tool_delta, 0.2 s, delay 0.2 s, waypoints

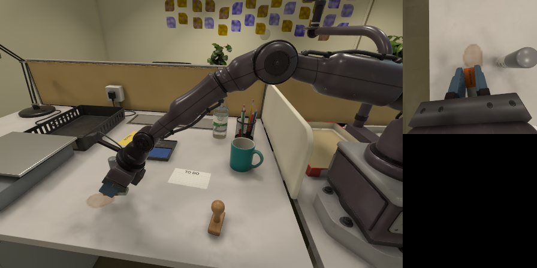R -231 356 378, -61 79 0, 0 1 100, 21. Camera 415, 1 46 89, 100 -1 0

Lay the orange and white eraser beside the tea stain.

R514474527497501504490
